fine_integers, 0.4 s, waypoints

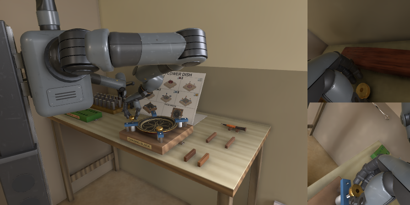R 352 85 117, -1 10 -99, -57 81 9, 22, tips 17 27 123, 25 67 124, 6 65 124, -14 43 56. L 543 650 26, 0 0 -100, -33 -95 0, 41, tips 17 -18 123, 26 -76 125, 6 -76 124, -13 -40 67. Base. Camera -27 -775 469, 48 82 -29, 85 -52 -4
35243,8503,11703,-9363,29690,1532,2184,1700,2741,12308,2530,6651,12435,560,6499,12364,-1358,4302,5631,54289,64955,2601,-30937,5193,-30,4148,1686,-1788,12346,2616,-7571,12453,560,-7601,12443,-1311,-4041,6696,0,0,0

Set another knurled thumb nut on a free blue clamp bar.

35197,8291,11611,-9347,29618,1394,693,1790,3852,12012,2446,6018,12223,560,6060,12238,-1347,4306,5623,54292,64962,1772,-30982,5337,62,4111,1697,-1775,12346,2643,-7548,12451,560,-7536,12421,-1315,-3967,6643,-2,0,-2
